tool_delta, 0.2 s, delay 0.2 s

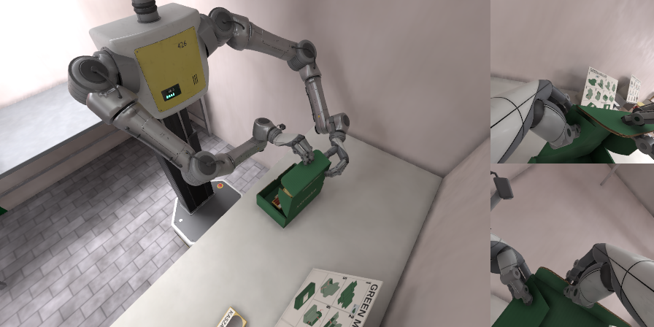R 211 653 550, 56 56 -61, 38 -83 -41, 0, tips 17 43 134, 26 57 135, 7 57 135, -11 57 130. L 284 719 547, -73 41 -55, -60 1 80, 7, tips 17 -41 132, 26 -65 135, 6 -64 134, -12 -63 131. Base. Camera 1723, -4 77 64, 100 5 0

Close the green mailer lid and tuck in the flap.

R501500501500500500500t500499500i500501500m500501500r500501500 L499506499490486505521t497515501i499491500m500488501r500487499 B500500500
